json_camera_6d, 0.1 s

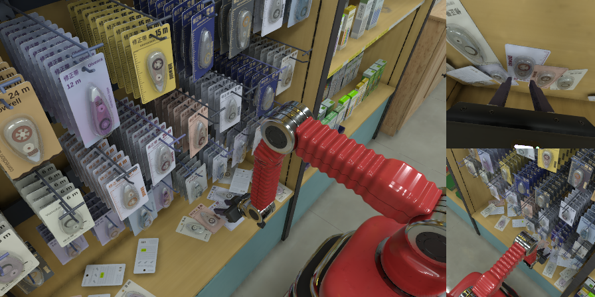R -4 243 1389, -49 13 86, -71 51 -49, 50. Camera 1188, -1 -71 -71
{"arm": {"position": [-0.004, 0.243, 1.389], "rotation": [0.502, 0.851, 0.157, -0.710, 0.509, -0.487], "gripper": 0.050}}

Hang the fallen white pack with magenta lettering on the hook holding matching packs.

{"arm": {"position": [-0.006, 0.249, 1.399], "rotation": [0.501, 0.851, 0.156, -0.710, 0.508, -0.487], "gripper": 0.050}}
